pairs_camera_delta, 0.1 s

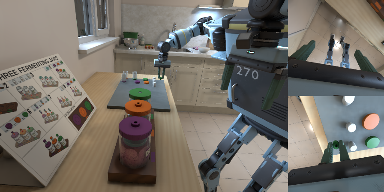R 122 -137 1132, -5 91 41, -100 -6 0, 17. L 260 -5 411, -5 91 41, -37 -40 84, 110. Base. Camera 396, 5 -91 -41

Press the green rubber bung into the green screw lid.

R: position x=-10 y=-7 z=-47 rotation rx=+0.0 ry=+0.0 rz=+0.0 grip=-3 | L: position x=+0 y=+0 z=+0 | base forward=+0 left=+0 turn_left=+0.0
